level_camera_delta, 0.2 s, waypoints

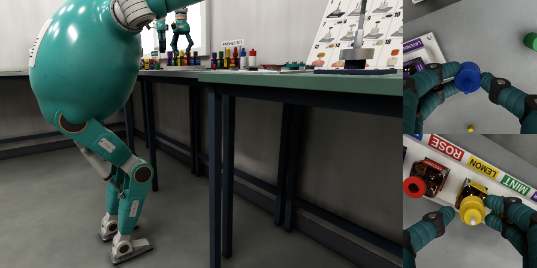R -95 -65 1284, 0 100 0, -91 0 41, 32, tips 0 -25 146, 12 24 147, -12 24 147. L -225 -96 1472, 0 100 0, -23 0 97, 17, tips 0 17 144, 12 -17 146, -12 -17 146. Base. Camera 883, 0 28 96, 100 2 0

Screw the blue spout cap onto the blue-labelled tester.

R500500501500447500497t500503500i500497500m500497500 L500500500500500500486t500470484i500527487m500530485 B500500500
